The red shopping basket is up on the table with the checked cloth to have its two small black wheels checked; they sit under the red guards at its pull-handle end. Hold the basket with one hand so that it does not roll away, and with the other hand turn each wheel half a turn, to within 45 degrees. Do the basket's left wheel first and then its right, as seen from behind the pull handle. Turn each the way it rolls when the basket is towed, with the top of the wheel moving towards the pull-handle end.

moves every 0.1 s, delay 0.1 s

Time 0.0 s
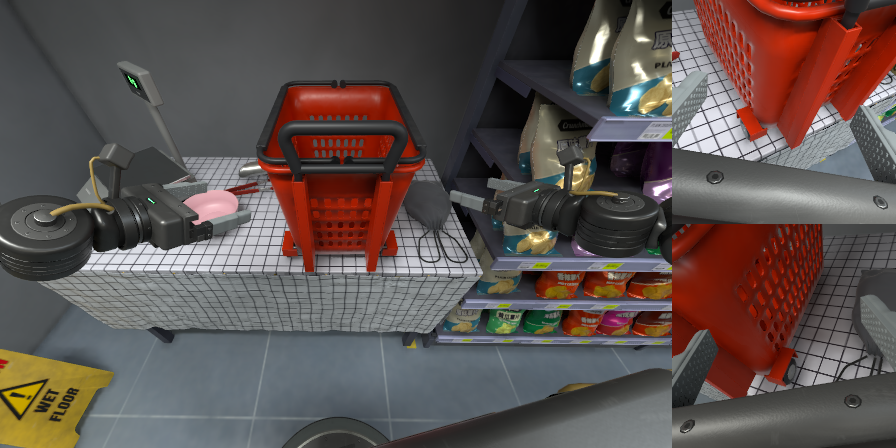C546 R569583357452534581587509548110e647585267 L449573337554539575580505440110e356569275

hold
R499503499 L500500501500500499500
R497508498499500500460 L499501504500500498460
R493517497497500500460 L497503509499500497460
R489526495495500501460 L496504515499500495462
R484538493493500501460 L496505519499499492500
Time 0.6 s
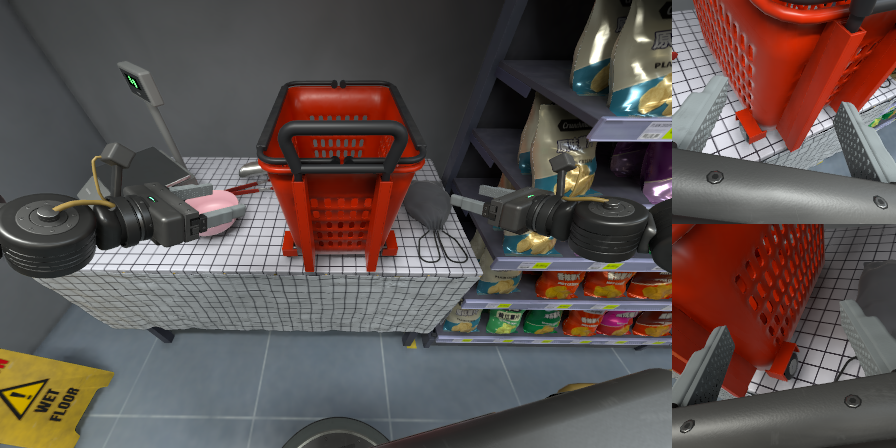C546 R567589356452537580587511547067e646587267 L448574340555537575580501440068e356573273

R481547491491500501460 L497507521499498491500
R478553490490501501460 L502508518500497491500
R477556489489501502461 L508508512502496492500
R477556488489501502500 L516508503504495494500
R476555487490501501500 L523507495505494495500
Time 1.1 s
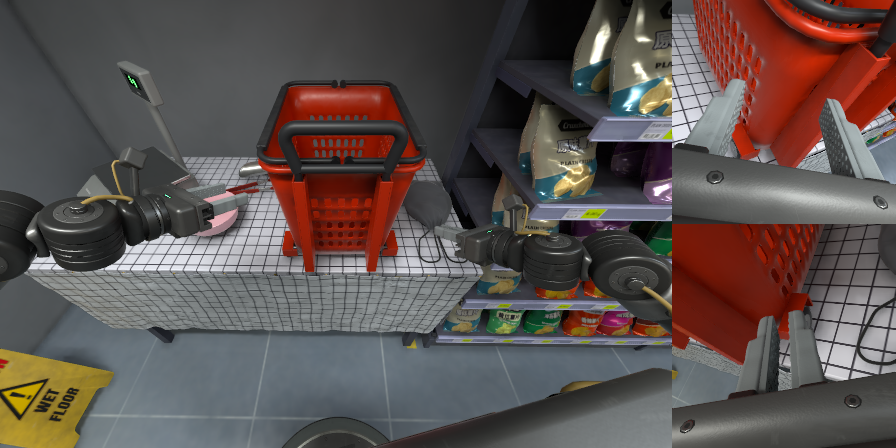C546 R556615351452549573588521543000e639602267 L451578347556529578583490444058e360586272

R472551486490502500500 L527507489506493496500
R468546486491503500500 L529508487506492497500
R463540485491505500500 L528508488505493498500
R459536483492508499500 L527507489504493499500
R456530484493509498500 L524504491502494500500
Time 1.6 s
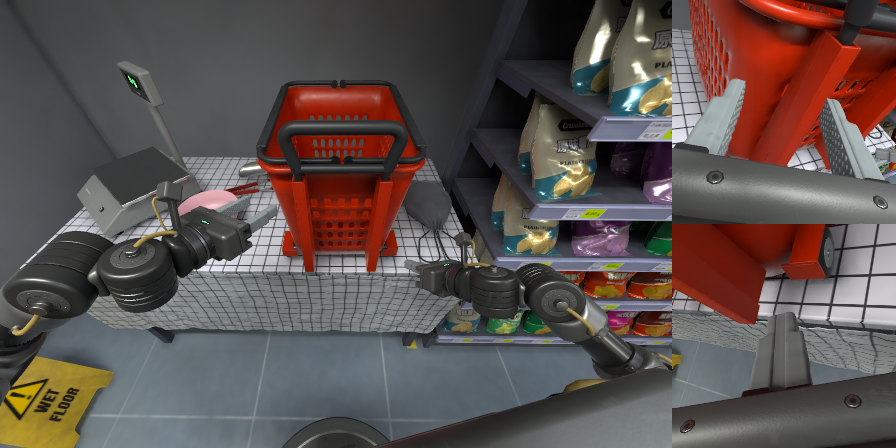C546 R539637344457559568590528533000e621623268 L464582342547519586588491454058e374602278

R454526484493509497500 L521503493499496502500
R460519487494508498500 L517500496497498502500
R474510493496505498500e477506527 L511500499497499502500
R482505497e496490533 L507500500497500502500e501432528
R483499499e514472548 L503501500497500502500e503437521
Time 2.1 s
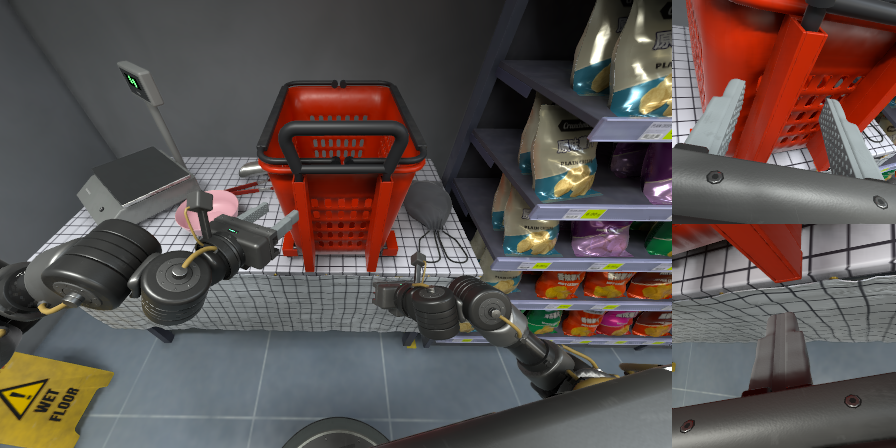C546 R522645339467566567594527521000e604631279 L472582339543522588590492458058e377577295

R489504498498502500500e524458553 L498501502497499502500e503436516
R494506498498503499500e521461544 L498501503e507439513
R495506498498503499500e510474529 L502500501498500501500e513442512
R491505497498502499500e500491515 L505500500497500502500e517444511
R490503498498502499500e491502505 L502499501e519445508
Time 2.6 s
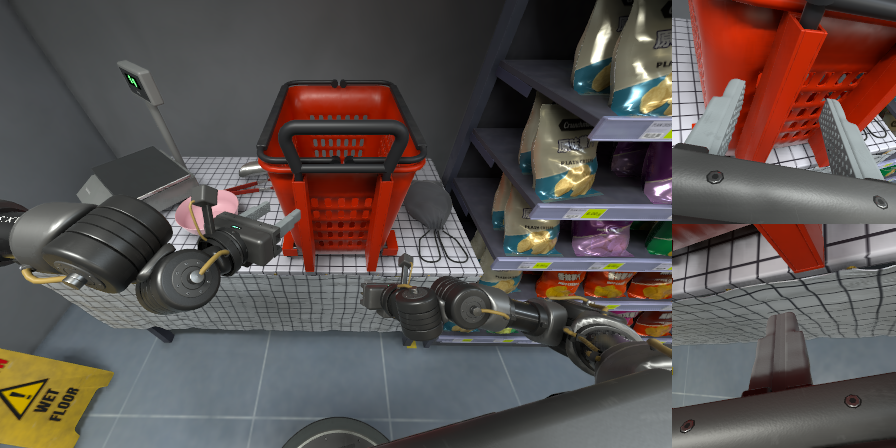C546 R517647338470568567595526516000e610617297 L473582340542526587591493459058e382548302

R485503499498502499500e482514498 L499500502497499503500e525439505
R471503499497504497500e460528498 L501500503495498504500
R457503499495506496500e436532503 L504498504492498506500
R447502500493508495500e421529508 L506497504491497507500
R442501501493509494500e415520511 L506497503490497507500
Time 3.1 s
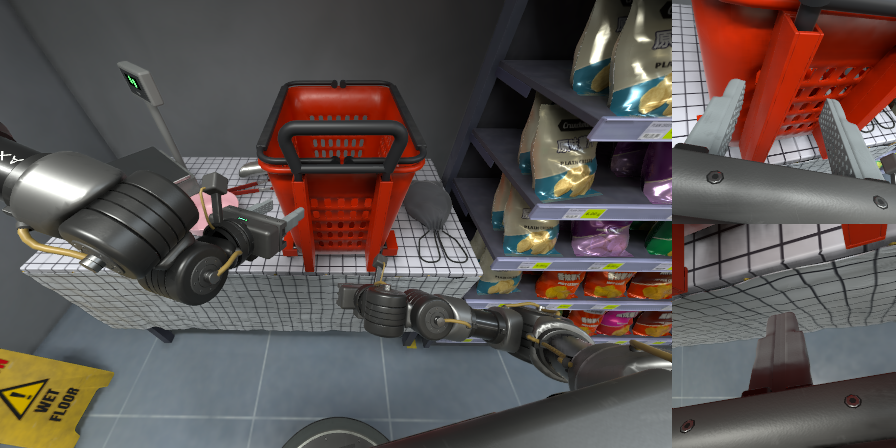C546 R501649338480574564597522506000e586629298 L474581341537537585592496462058e402513302

R441500502494509494500 L505498503491498506500
R441499503495509494500 L504498502492499506500
R446499507496509494500 L504499501495499504500
R451498511499510494500 L504499500497499503500
R459498517503512494500
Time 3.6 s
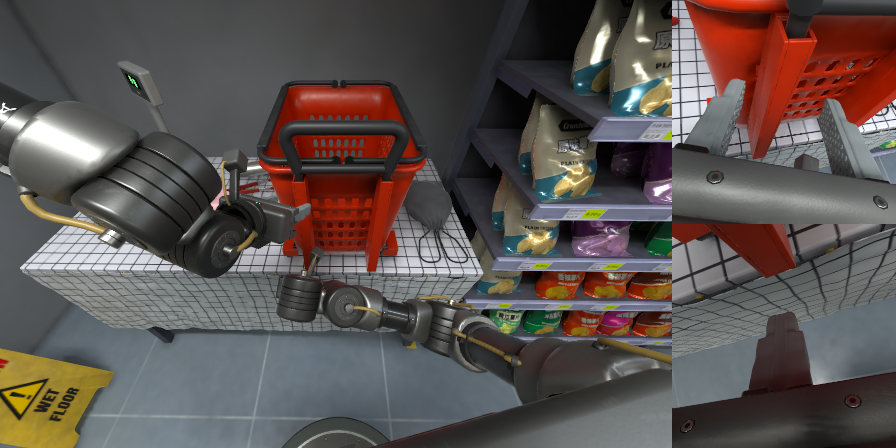C546 R474649341498580559599511489000e549629304 L477581342531549581594500465058e411503299

R464496524506513493500 L501499500
R469496529508514493500
R471494532510514493500
R476494531511513493500
R479494528510512494500
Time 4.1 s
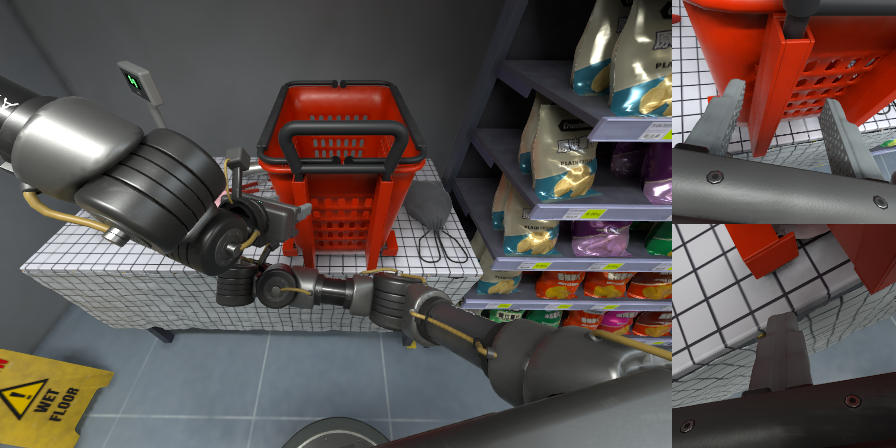C546 R458647354523570568594501466000e523612312 L477581342530550581594500465058e412502299

R484495522508509495500
R488497516506507497500
R493499510504504498500
hold
hold
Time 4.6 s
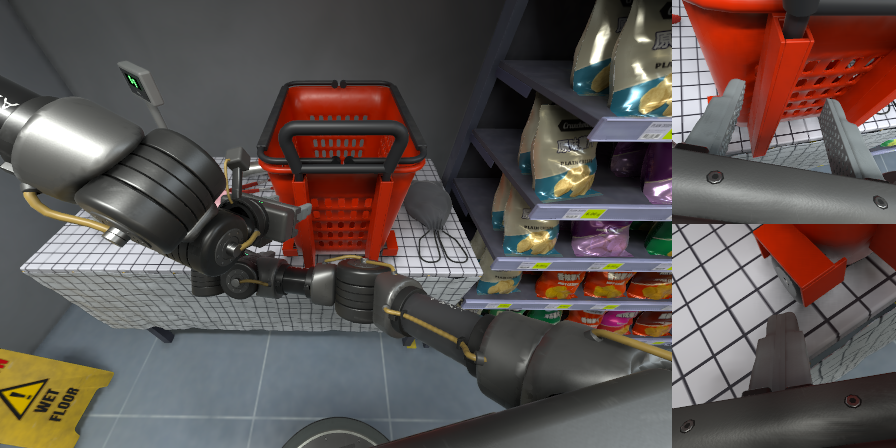C546 R452645362535561571590500456000e510604310 L477581342531550581594500465058e412502299

R500500500
hold
hold
L501502504500499500500
L503505509500496500500
L505510516500492500500e530498506
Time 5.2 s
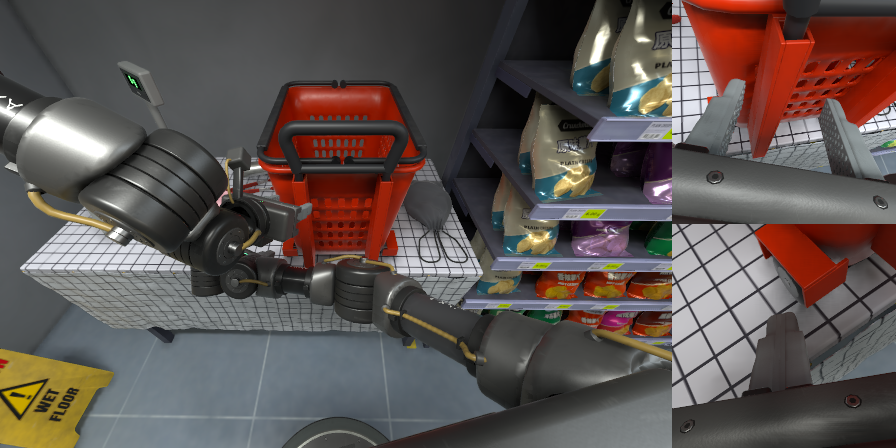C546 R452645362534562571590500456000e510604310 L478581344529550582594500467058e414503300

L507512521500490500500e539499507
L506511519500491500500
L504508514500493500500
L501505508500496500500
L500502503500498500500
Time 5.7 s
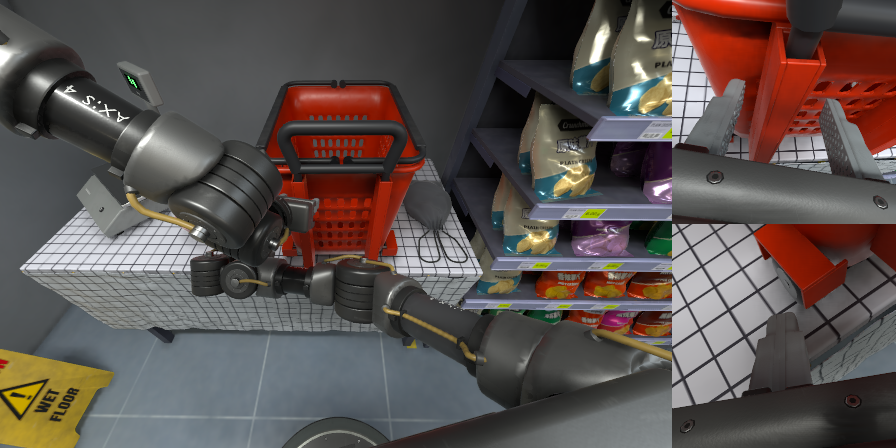C546 R452645362534562571590500456000e510604310 L480586352518550585598500479058e427504302

hold
hold
hold
L500500500500500500460
L500500500500500500460
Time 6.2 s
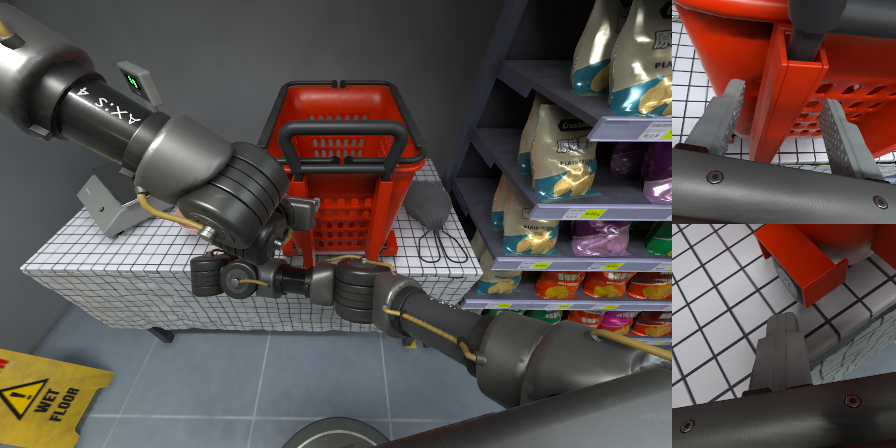C546 R452645362534562571590500457000e510604310 L480586352518550585598500480058e428504303

L500500500500500500460
L500500499500500500460
L500500500500500500470
hold
L500499500
L500497501499500500500
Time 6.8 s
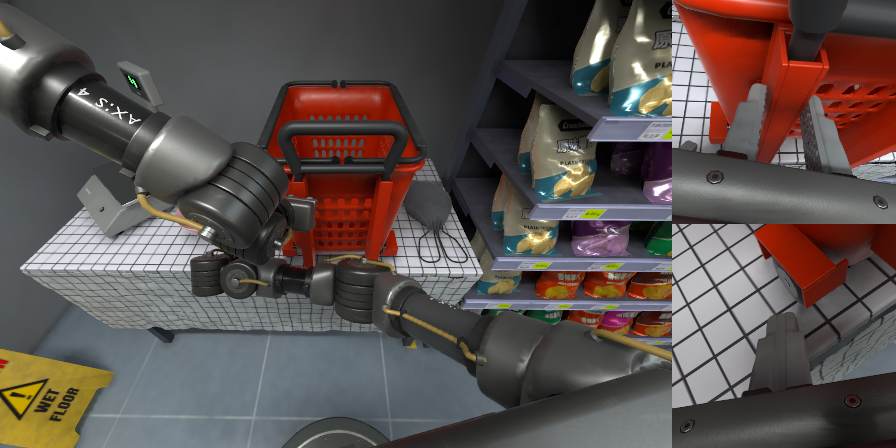C546 R452645362534562571590500457000e510604310 L480586352518550585598500480028e428504303

L500495503
L500492505498500500500
R501500502 L502489505498500499500
R502501504501500500500 L505489504498499499500
R503502508501499500500 L511490502499497499500
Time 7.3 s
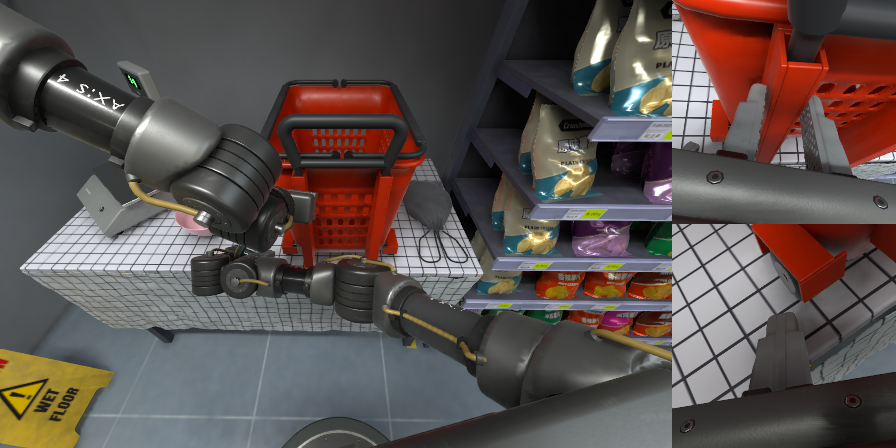C546 R453645362534562571590500457000e510604310 L480584354517553583598500480028e425503302

R505503512502499500500 L516492500500496499500
R506503514502499499500 L519494499500495499500
R506504514 L520493499500496499500
R504503512501499500500 L516493498500497500500
R502502508501499500500 L511495498501499499500
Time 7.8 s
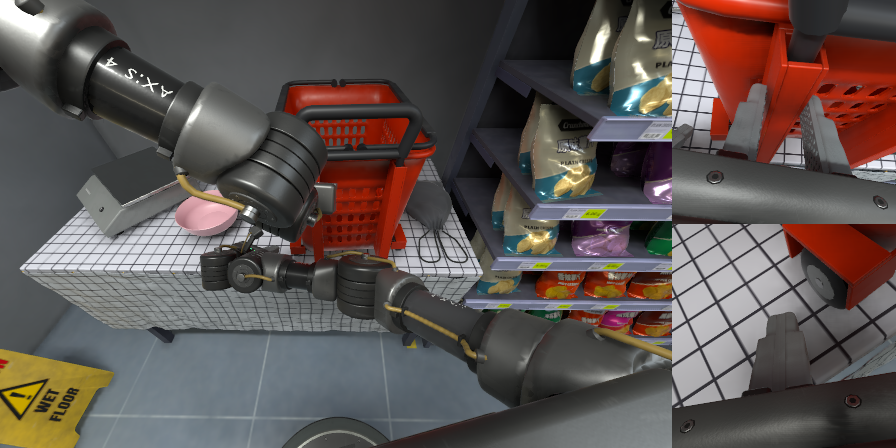C546 R455647369534559573591500458000e511603312 L488581354510555583599499489028e438500300

R501501504 L506497499
L503497499
hold
L501497498502502499500
hold
hold
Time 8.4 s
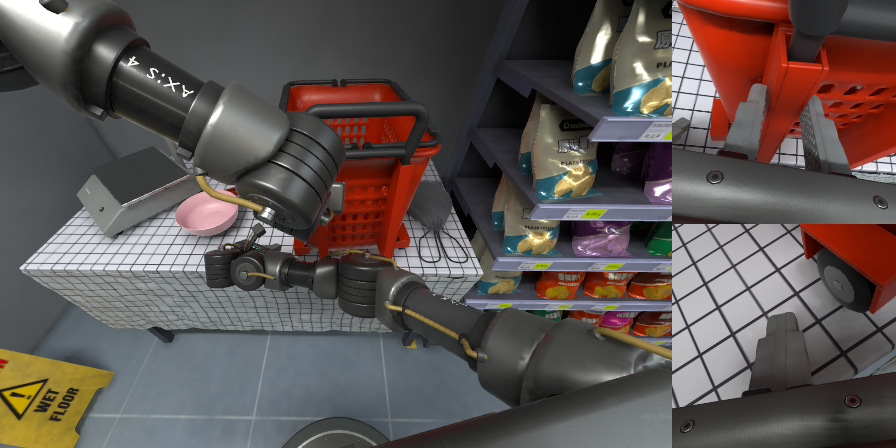C546 R455648370533559573591500458000e511602312 L490581354509555583599499490028e440500299

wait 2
L501496498
R501498498 L502495498
hold
R500499499
hold
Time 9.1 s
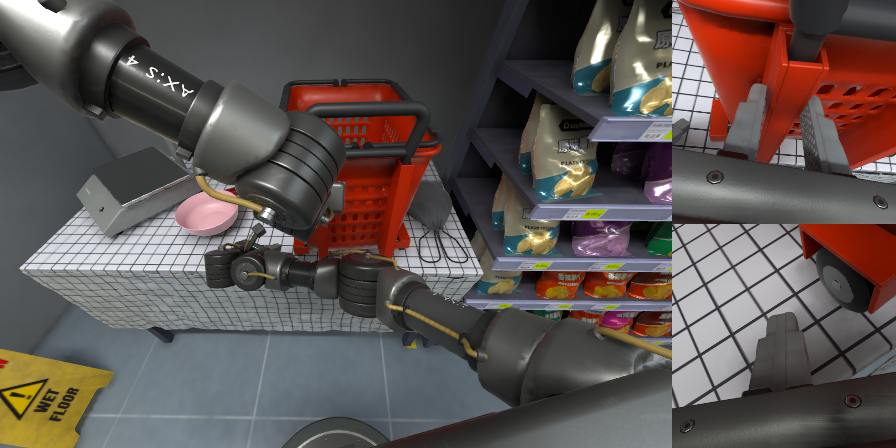C546 R455648370534559573591500458000e512603312 L490581354510555583599499489028e440499299

hold
R506503504
R513507510501501499500
R519511514501501498500 L501497498
R521511514501501498500
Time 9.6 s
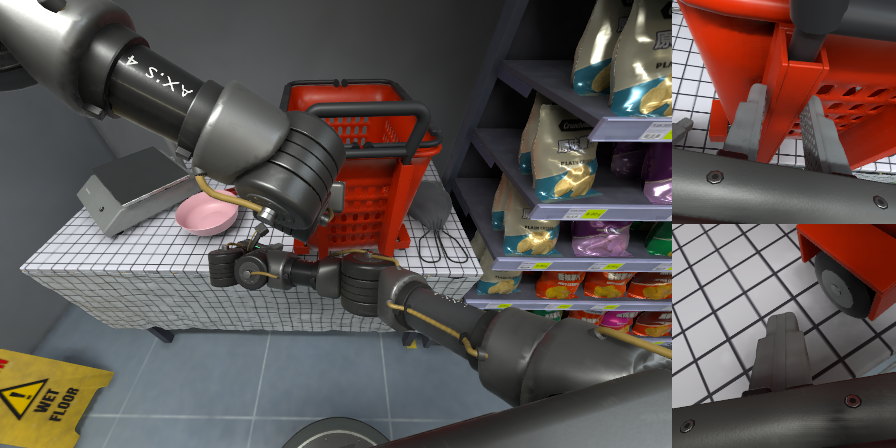C546 R457649372534559574591500458000e513603313 L490581354510555583599499489028e440499299

R520507510
R517502504
R513499501
R508497500
R505493500
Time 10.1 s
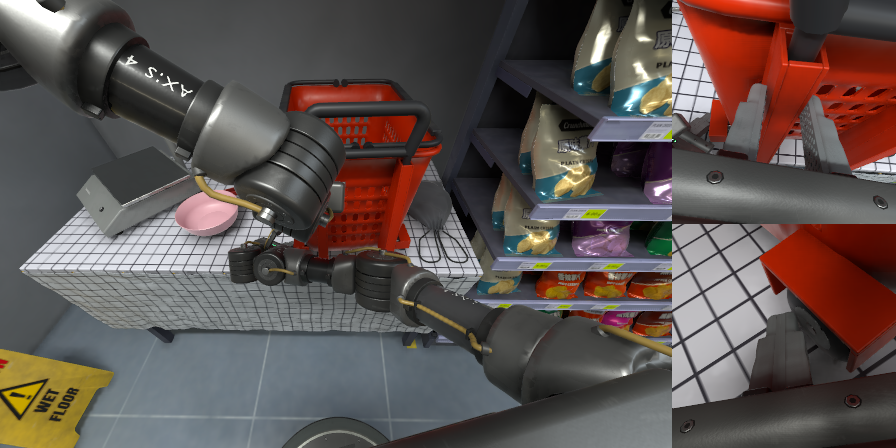C546 R466652376535557574590499457000e520605316 L490581353510555583599498489028e440499299

R504488499500502499500
R503485496500504499500
R503486492500506499500
R503489488500507500500
R503493485500508500500
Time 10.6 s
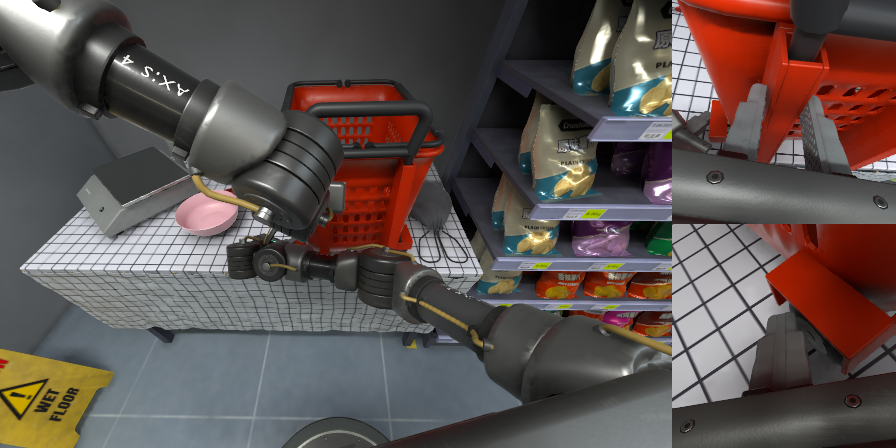C546 R467647374539557572589498454000e520604317 L491581353511554583599498488028e439499299

R503499484500508499500
R503505484500508499500
R503511487500506499500
R503514490
R502513495
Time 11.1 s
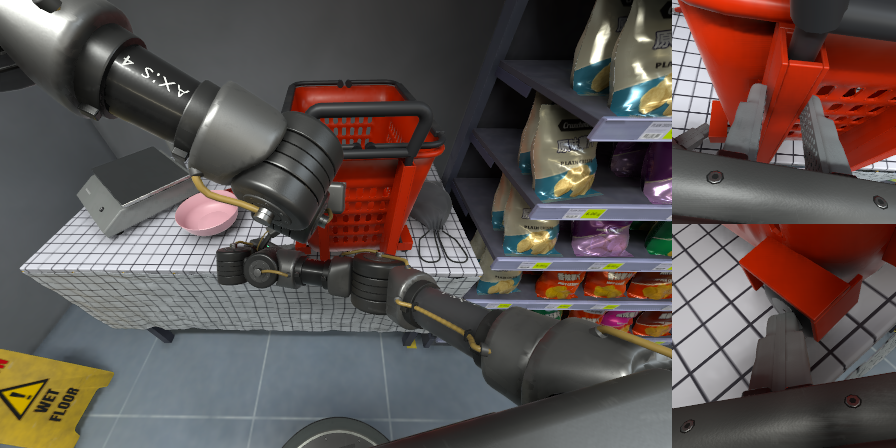C546 R467647368546557568583498445000e517605314 L491581353512554583599498488028e440500300

R500510498
R494504498
R487497497499500500500 L498498499
R482488495497497502500
R481481495495493504500
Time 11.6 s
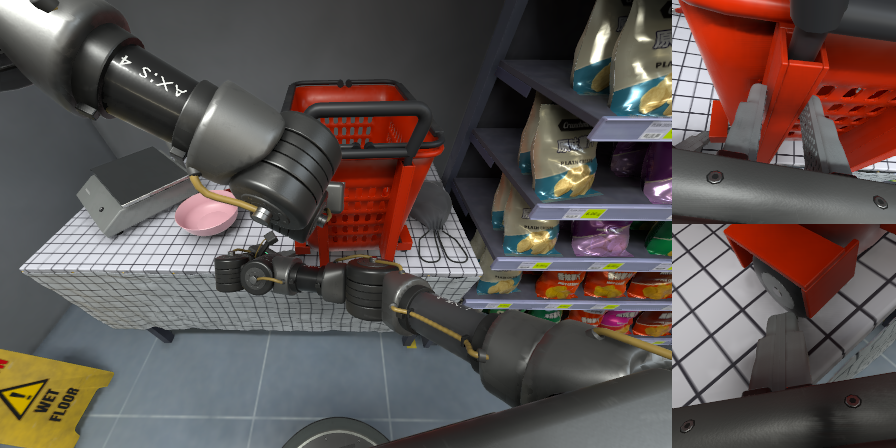C546 R464650366547558567583497444000e513605311 L490581353511554583599498488028e439500299

R484480496493490505500 L500497499500499500500
R487482498493489504500 L501497499
R492488499495493503500
L500498498500499500500
R499499499500499500500
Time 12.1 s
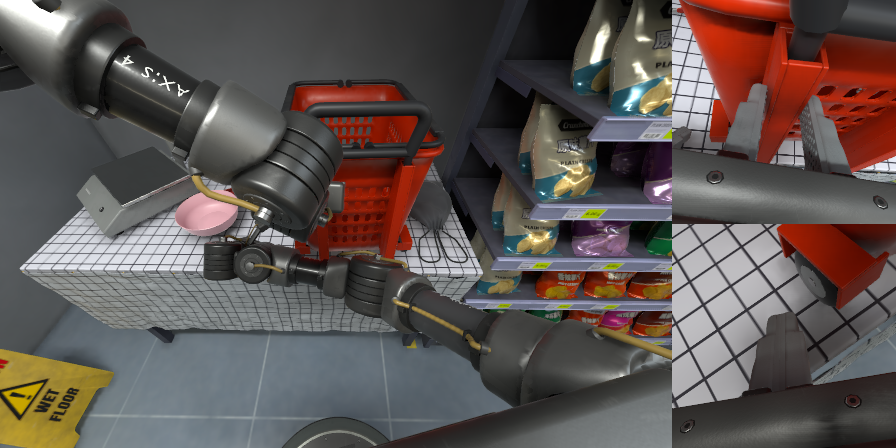C546 R458643365534567566590498456000e515605313 L490581353511554583599498488027e439499299

hold
R500499499
hold
hold
R502501495500499501500
R505502490500497501500
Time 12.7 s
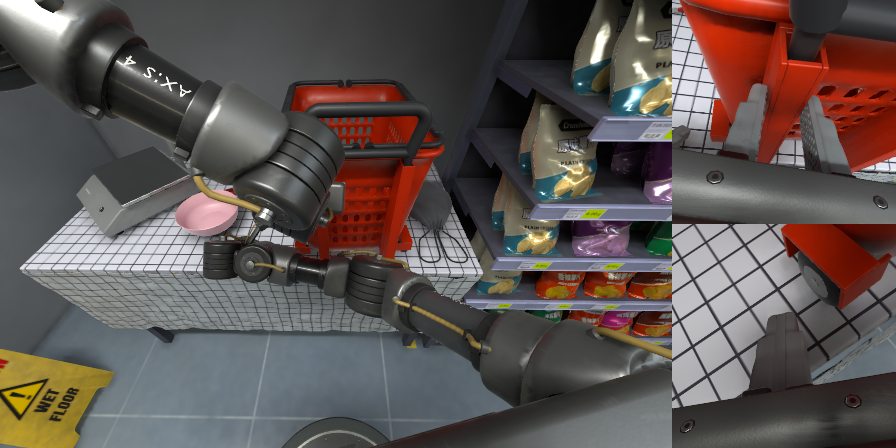C546 R458642365532567567591499458000e516606313 L490581353510554583599499488027e440499299

R511505481501493501500
R517507473501490502500
R524509466501487502500e547522505
R529510463501485503500
R536510465501483502500
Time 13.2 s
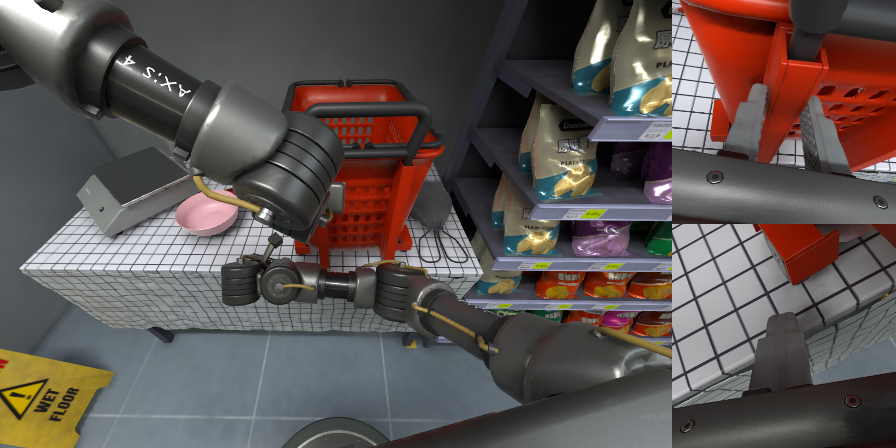C546 R467646351517567573597503475000e535615315 L490581353510554583599499488027e440499299

R541508472501483502500
R548506480500482502500 L499498499500499500500
R552504486499482502500
R554502491499483501500 L497498499
R555502494499483500500e581486498 L496497500
